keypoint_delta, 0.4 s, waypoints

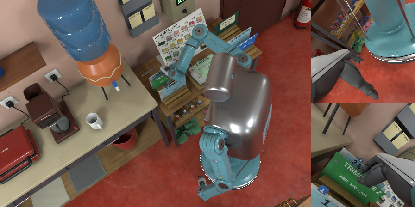R -186 1425 999, -17 95 26, -52 -31 80, 7, tips 15 36 124, 21 57 126, 4 58 125. L 13 1921 349, 2 99 -14, 18 -14 -97, 96, tips 15 12 123, 21 -106 124, 4 -106 125. Base. Camera 2327, -15 87 48, 99 17 0

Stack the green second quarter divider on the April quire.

R500500500496498505503502494t502516494i500500500m500500500 L499500500504501500501501499t500500500 B500500500
